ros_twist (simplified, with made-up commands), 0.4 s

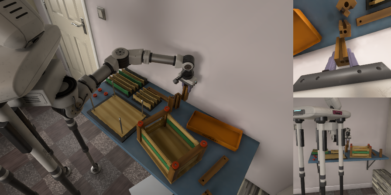R 869 248 146, 17 13 -98, -64 77 -1, 31. Base. Camera 551 -547 873, 5 71 -70, 100 -7 1

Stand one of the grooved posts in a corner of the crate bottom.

twist: {linear: {x: -0.013, y: -0.004, z: 0.227}, angular: {x: 0.00, y: 0.00, z: 0.05}}
gripper: {position: 0.000}
cmd_vel: {linear: {x: 0.000, y: 0.000}, angular: {z: 0.000}}
